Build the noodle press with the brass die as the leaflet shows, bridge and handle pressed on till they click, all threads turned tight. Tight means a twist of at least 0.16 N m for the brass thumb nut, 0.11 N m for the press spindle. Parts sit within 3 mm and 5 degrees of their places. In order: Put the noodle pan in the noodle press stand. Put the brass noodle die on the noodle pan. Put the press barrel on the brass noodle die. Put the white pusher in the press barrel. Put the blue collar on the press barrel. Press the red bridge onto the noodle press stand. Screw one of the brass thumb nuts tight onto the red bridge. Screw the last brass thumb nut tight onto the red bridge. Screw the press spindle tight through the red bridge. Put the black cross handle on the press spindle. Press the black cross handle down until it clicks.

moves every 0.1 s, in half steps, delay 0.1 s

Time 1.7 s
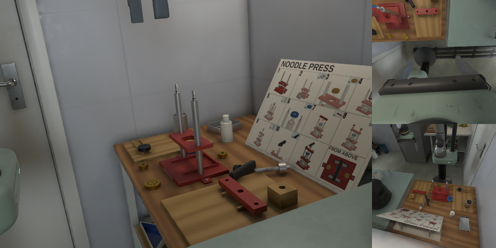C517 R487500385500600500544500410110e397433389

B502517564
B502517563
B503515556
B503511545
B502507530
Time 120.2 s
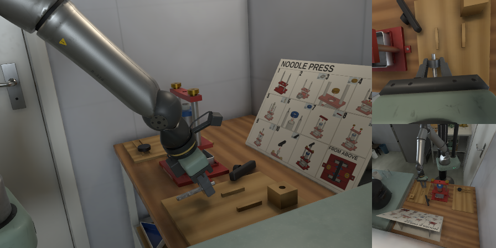C517 R505594412531590530539517410029e423478377

hold
R500512500
R500522500
R500522500
R500516500
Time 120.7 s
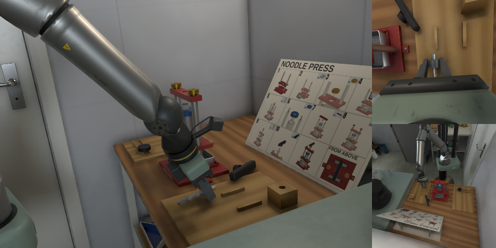C517 R505597412531590530539517409029e425479376

R500508500
hold
hold
R500502500501498498520
hold
R500502500500500500500
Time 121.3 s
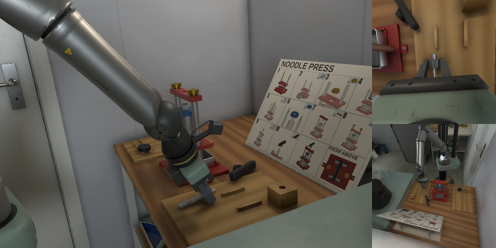C517 R505598412532590531540517410029e426480375

hold
hold
hold
hold
hold
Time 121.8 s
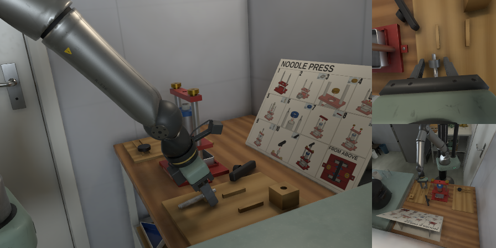C517 R505598412532590530540517410049e426480375

hold
hold
R494480494
R489460488499500504500
R490460491489498520500
R499476497479496537500
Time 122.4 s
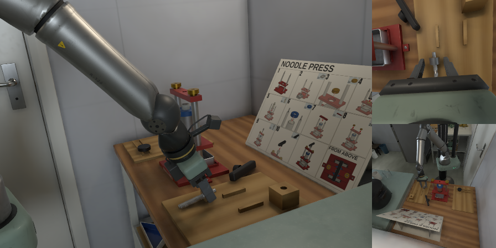C517 R504594410531590530539516410049e423478376

R507488504471496549500
R509498503465496556507
R511502506462494559500
R511502506462494559500
R513500506464496558500
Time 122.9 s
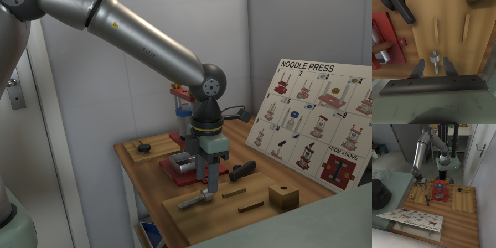C517 R505590411486599504538509408049e437485394

R511498506468496553500
R507498504474496540500
R505500504482498528500
R503500503491498514500
R502502501
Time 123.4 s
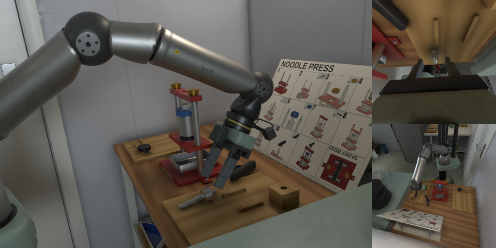C517 R507590412448582478539500408056e456507406

hold
hold
hold
R491520495499500502500
R482538490e504504487
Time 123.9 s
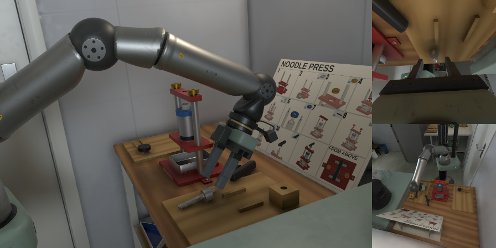C517 R507590412446581477539500408056e457508407

R480540489499500502500
R484532491
R491518497
R496506499
hold
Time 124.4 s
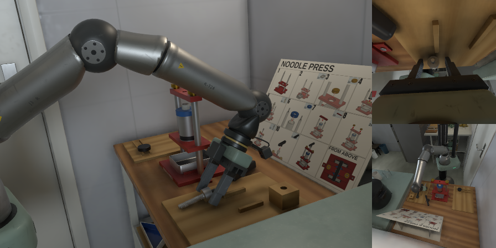C517 R503598410445580476539500408056e458509405

R500500500500500500460
R500500500500500500460
R500500500500500500460
hold
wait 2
R499478502
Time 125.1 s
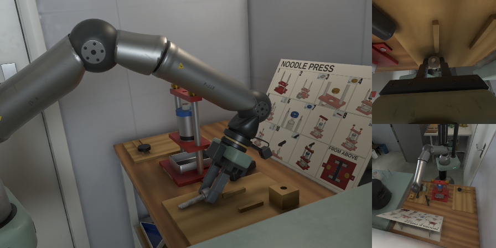C517 R503598410445580476539500408029e458509405

R498452506504498499500
R498428520522488499500
R495414534538478500500
R493402546549470497500
R493394553554466495500
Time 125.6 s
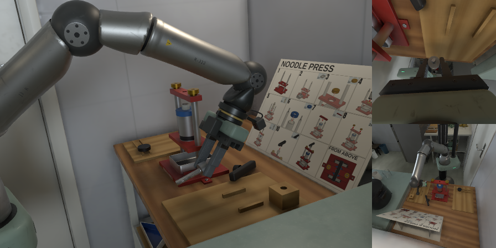C517 R502581416448585487550517415029e452500402

R491392554556466491500
R491394554556464489500
R493392554555464487500
R494392555552464483500e465472472
R493390554553464480500
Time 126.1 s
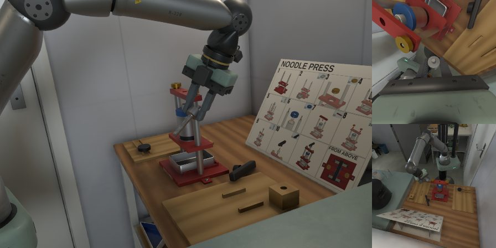C517 R500551431457589517577546456029e441487395

R493394554554464478500
R491404565556460470500
R490422575561456463500
R490460581559456461500
R493494580557460460500
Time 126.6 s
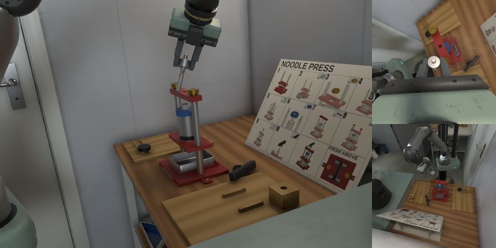C517 R497526449468581549595529513029e432481389

R494510563544470468500
R497512541528482478500
R499508521513492487500
R498504506504498495500
hold
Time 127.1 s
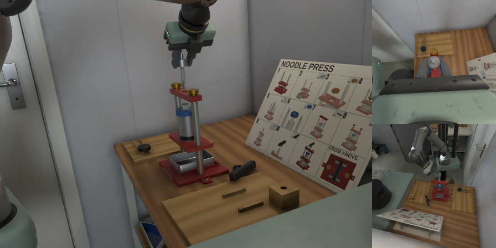C517 R496528462474571565593500538029e430481384

hold
hold
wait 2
R500506500
R500512500
R500514500
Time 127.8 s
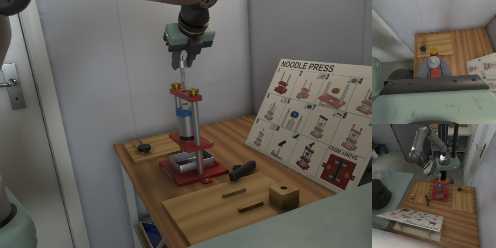C517 R496529462474571565593500537029e430481383

R500510500
R500506500
hold
hold
hold
R500508500
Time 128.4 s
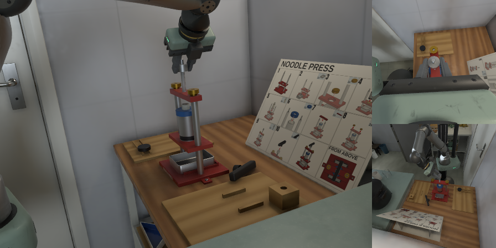C517 R496531462474571565593500537029e430481383

R500516500
R500518500
R500514500
hold
hold
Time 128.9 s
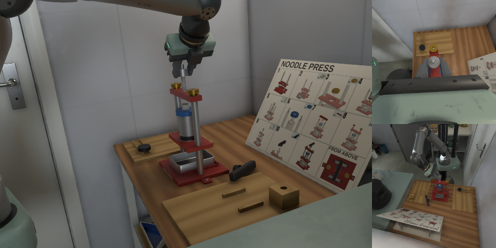C517 R496534462474571566593499537029e431481383

R500506500499500502523
hold
hold
hold
hold
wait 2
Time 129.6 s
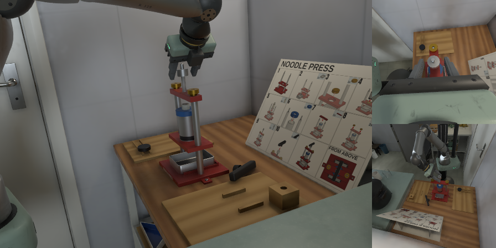C517 R496535462474571565593500537052e431482383

hold
R501500498494494492500
R501500498485486480500
R501500498472476470500
R501502498457464458500
R501502496449456456500
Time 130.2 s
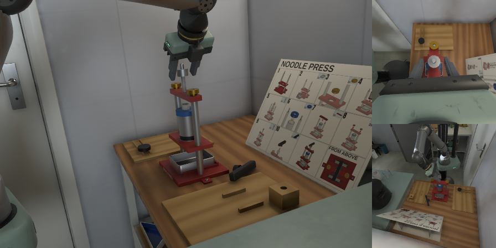C517 R496535461478581554588493547052e430480387

R501500496446450459500
R504500495449444464500
R501498498459436472500
R501498496472438482500
R501500498488450492500
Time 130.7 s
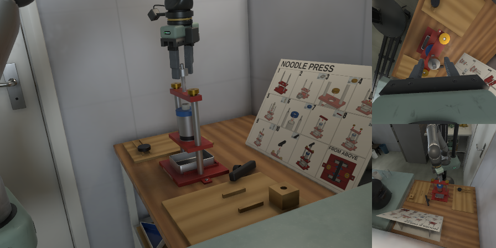C517 R496535460497600506549496587052e427476401

R500502500497468497500
R500500500500486500500
hold
hold
R500500500500500500460
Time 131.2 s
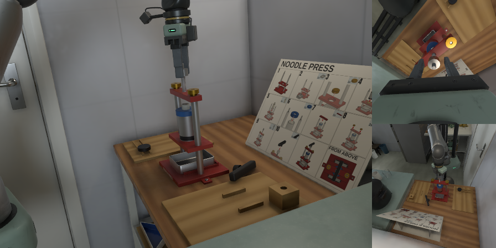C517 R497535460500600500524500597052e427476402

R500500500500500500460
R500500500500500500460
R500500500500500500490
R500500500500500500490
R500500500500500500490
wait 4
R500500500500532500500
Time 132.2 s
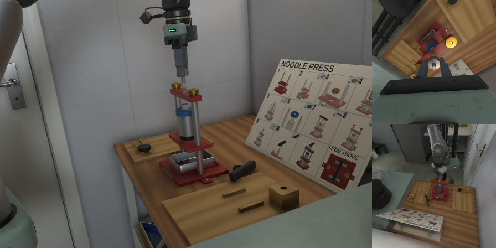C517 R497535460500600500524500597029e427476402

R500500500500566500500e494496506
R500502500500588500500
R500502500500600500500
R500502500500604500500
R500502500500606500500
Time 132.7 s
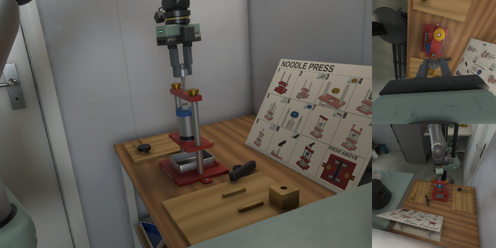C517 R496535460500600500583500556029e425475404

R500502500500606500500
R500502500500606500500
R502502501500606500500
R502502501500606500500
R502502501500606500500e497500509
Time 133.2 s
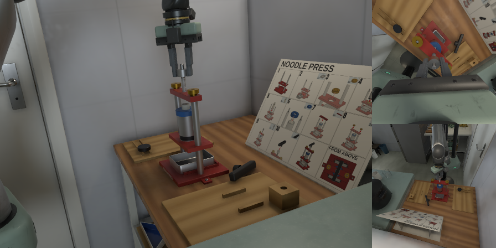C517 R496535460500600500591500458029e421473410

R502502501500606500500
R502502501500606500500
R502502501500606500500
R502502501500606500500
R503502499500606500500
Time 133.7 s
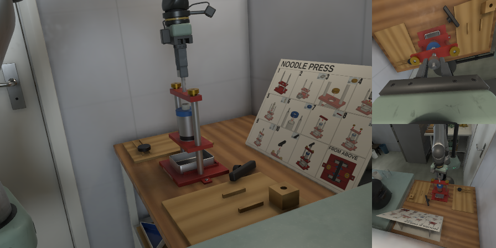C517 R496535460500600500511500401029e419472413

R503502499500606500500
R503502499500606500500
R503502499500606500500
R503502499500606500500
R503502499500606500500e498498506
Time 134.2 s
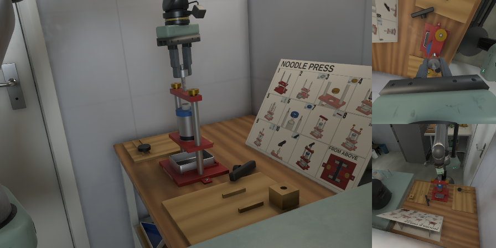C517 R496536460500600500421500438029e417472417

R503502499500606500500
R503502499500606500500
R501502498500604500500
R501502498500592500500
R501500498500574500513
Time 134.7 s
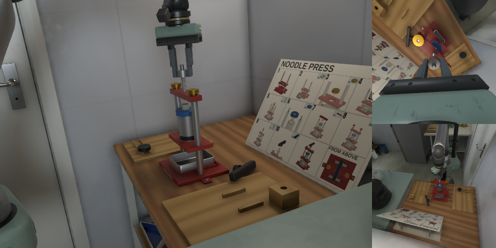C517 R496536460500600500406500533029e416472420

R501500498500544500500
hold
hold
R500500500500494500500
R500500500500466500500
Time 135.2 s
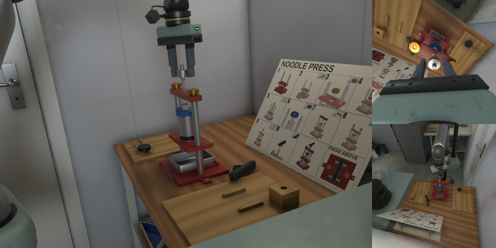C517 R497536460500600500418500557042e415472421

R500500500500436500500
R500500500500412500500
R500500500500396500500
R500500500500392500500
R500502500500390500500e510502482
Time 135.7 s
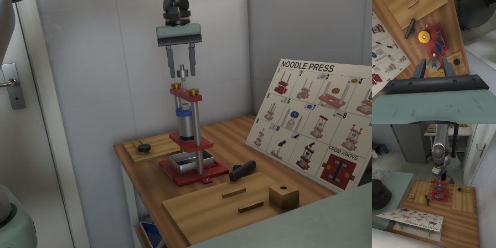C517 R497536460500600500401500485042e416472420

R500502500500390500500
R500500500502392501500
R499500502500390500500
R500500500500390500500
R500500500500390500500
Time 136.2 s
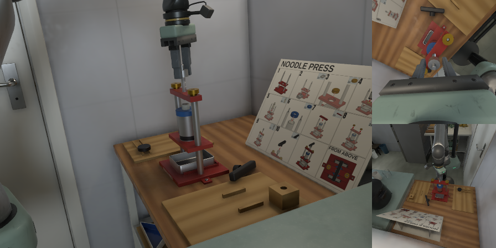C517 R497536460500600500464500407042e418472416

R500500500500390500500
R500500500500390500500
R500500500500390500500e513504481
R500500500500392500500
R501500498500392500500
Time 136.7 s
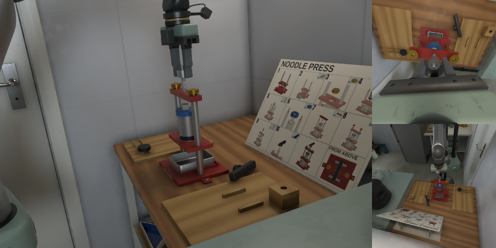C517 R497536460500600500564500423042e420473412

R500500500500390500500
R500500500500390500500
R500500500500390500500
R499500502500390500500
R500500500500390500500e515508480
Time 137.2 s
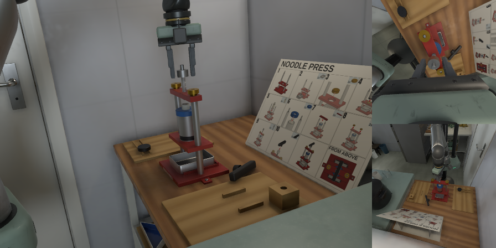C517 R497536460500600500598500518042e423474408

R500500500500390500500
R501500498501392498500
R499500502501394498500
R500500500500404500500
R500500500499422502460
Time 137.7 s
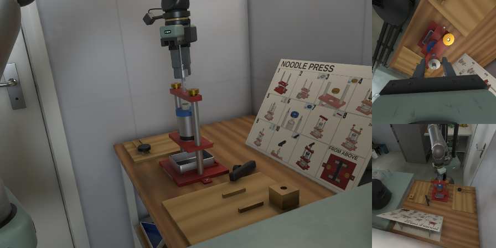C517 R496536460500600500535500594042e426476403

R500500500500456500460e513508487
R500502500500486500467
R500502500
hold
hold
R500502500500534500500
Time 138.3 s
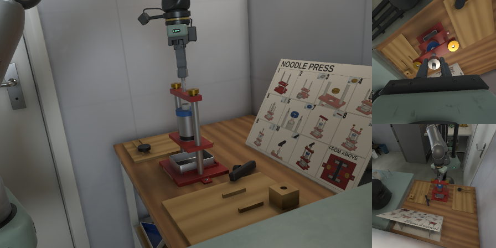C517 R497536460500600500507500600029e429477400

R500502500500570500500
R500502500500590500500
R500502500500604500500
R500502500500608500500
R500502500500608500500
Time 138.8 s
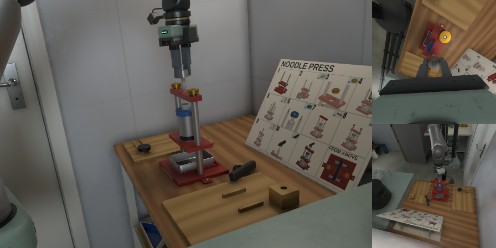C517 R496536460500600500566500575029e426475404

R500502500500610500500
R500502500500610500500
R502502501500610500500
R502502501500610500500e492498510
R502502501500610500500
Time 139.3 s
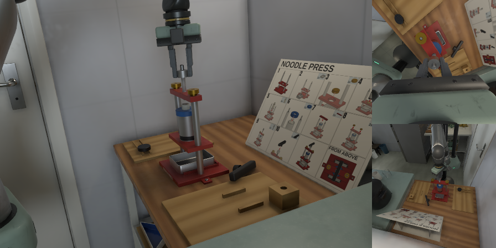C517 R496536460500600500598500479029e422473409

R502502501500610500500
R502502501500610500500
R502502501500610500500
R502502501500608500500
R502502501500610500500
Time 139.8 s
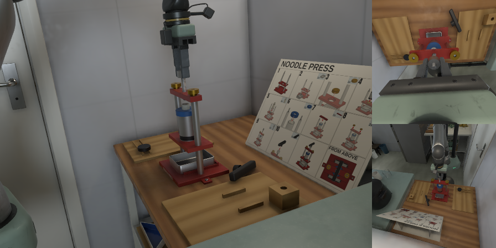C517 R496536460500600500530500404029e419472413

R503502499500610500500
R503502499500608500500
R503502499499608502500e499500508
R503502499499610502500
R503502499500612500500
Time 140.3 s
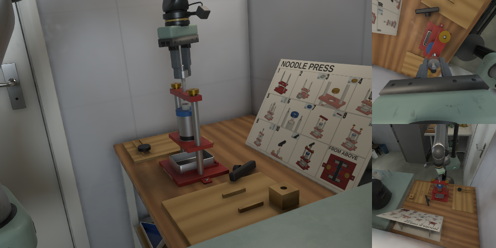C517 R496536460500600500432500427029e417472417

R503502499500610500500
R501502498500608500500
R501502498500608500500
R501502498500596500500
R501502498500578500513
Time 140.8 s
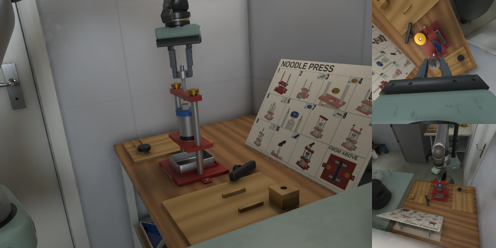C517 R496536460500600500403500524029e415472420

R501502498500546500500
hold
hold
R499498502500494500500
R500498500500466500500
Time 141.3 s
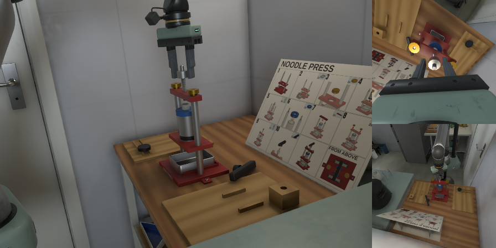C517 R496537460500600500418500558042e415472422

R500500500500434500500e509502486
R500500500500412500500
R500500500500398500500
R499500502500390500500
R500502500500390500500
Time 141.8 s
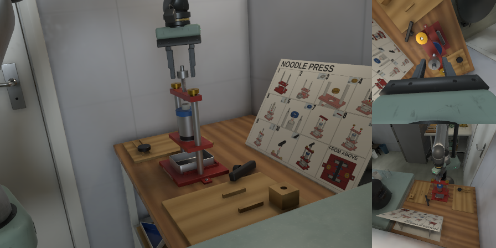C517 R496536460500600500400500496042e416472419

R501500498500390500500
R500500500500390500500
R500500500500392500500
R500500500499390502500
R500500500499390502500e514504484
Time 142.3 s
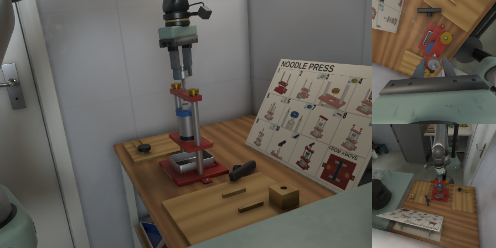C517 R496536460501600500454500411042e417472416

R500502500500392500500
R500500500500390500500
R499500502500390500500
R500500500500390500500
R501500498500390500500
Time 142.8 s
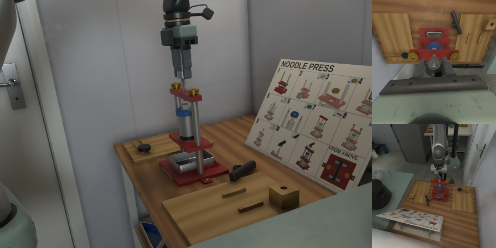C517 R497536460500600500555500417042e420473412

R500500500500390500500e513506481
R500500500500390500500
R500500500500392500500
R499500502500390500500
R500500500500390500500
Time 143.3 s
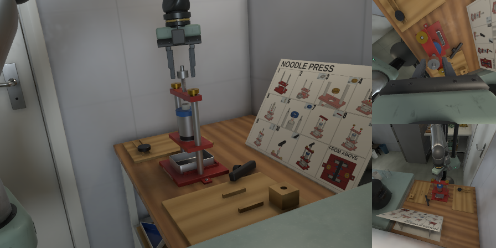C517 R497536460500600500600500507042e423474408

R501500498500390500500
R500500500500392500500e516508476
R500500500500394500500
R500502500502404501500
R499500502500422500460
